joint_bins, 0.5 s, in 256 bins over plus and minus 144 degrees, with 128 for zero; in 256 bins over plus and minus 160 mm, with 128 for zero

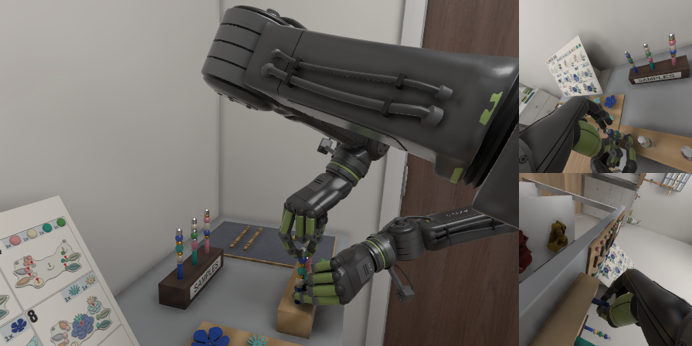R joints 70 -2 -103 67 -15 24 6, 428 279 70, 46 81 -37, -87 50 1, 0, tips 15 37 124, 16 57 125, 7 45 63, -10 43 56, -22 42 51. L joints 110 39 -120 107 90 -106 162, 430 278 157, -1 1 -100, 17 -99 -1, 18, tips 15 -30 124, 24 -64 126, 6 -64 125, -10 -40 66, -21 -40 59. Torso joints 472. Base. Camera -65 479 404, 95 -22 -21, -22 -97 3

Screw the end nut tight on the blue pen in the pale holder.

128 128 128 128 128 128 128 0 128 128 128 128 128 128 128 128 128 128 128 128 128 128 128 128 128 128 128 128 128 128 8 128 124 128 128 130 128 128 131 128 128 128 128 128 128 128 128 128 128 128
